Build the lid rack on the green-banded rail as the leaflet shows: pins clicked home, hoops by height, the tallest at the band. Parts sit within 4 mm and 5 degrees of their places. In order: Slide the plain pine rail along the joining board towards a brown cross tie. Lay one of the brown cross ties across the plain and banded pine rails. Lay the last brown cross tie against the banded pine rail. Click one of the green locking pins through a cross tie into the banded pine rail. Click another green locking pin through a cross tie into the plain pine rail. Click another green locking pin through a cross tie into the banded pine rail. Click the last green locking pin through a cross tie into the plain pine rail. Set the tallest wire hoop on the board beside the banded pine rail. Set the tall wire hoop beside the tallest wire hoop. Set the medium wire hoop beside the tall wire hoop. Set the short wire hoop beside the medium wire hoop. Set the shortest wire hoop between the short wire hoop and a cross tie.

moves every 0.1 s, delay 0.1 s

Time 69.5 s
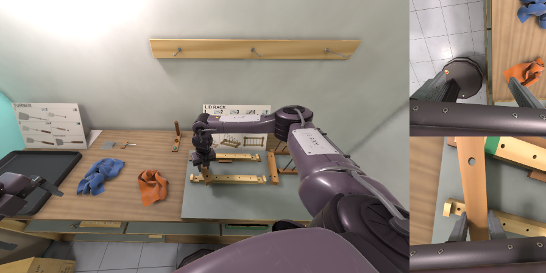C544 R497655348501600500595500530032e564563328 L392599274500600500516500599110e381519202

R485498512500518500500
R491499507500511500500
R496499503501506500500
hold
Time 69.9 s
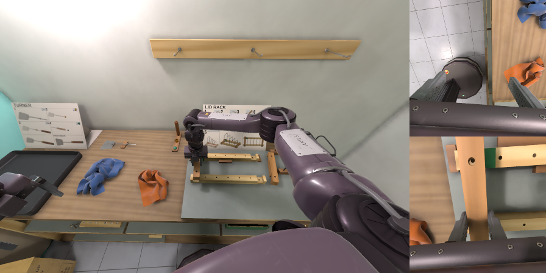C544 R489655354501600499600499501032e555565329 L392600274500600500516500599110e382519201

hold
hold
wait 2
R502499500
hold
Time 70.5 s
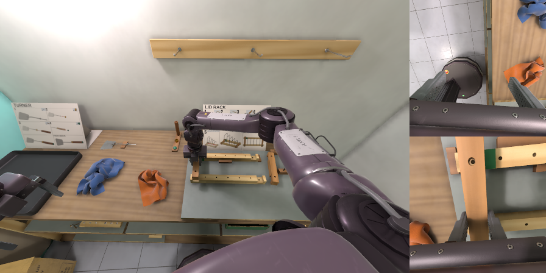C544 R489655354501600500600499499032e555565329 L392599274500600500516500599110e382519202

hold
hold
R500504498498499504500
R499509496497499507500
R500510497498499508500
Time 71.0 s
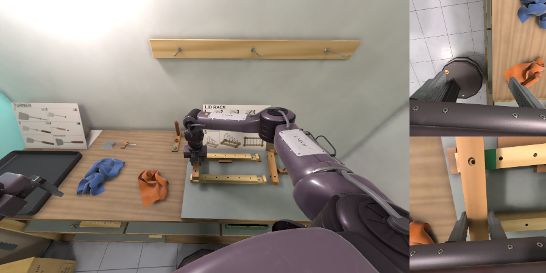C544 R489656354498600499600502500032e556565329 L392600274500600500516500599110e382519202

R501509498500499507500
R502507498500500504500
R502504498
R502502499
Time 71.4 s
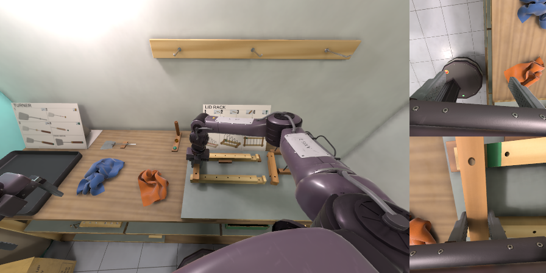C544 R489660353489599497599511501032e561568328 L392599274500600500516500599110e381519201

R503502499500500499500
R503504499501500495500
R501507499503501492500
R499506499506501493500
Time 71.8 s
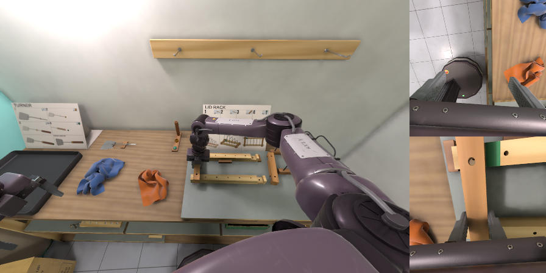C544 R489662353492600498600508501032e560569328 L392599274500600500516500599110e381519202

R499505499507500495500
R500502501
R500500503
R501502503
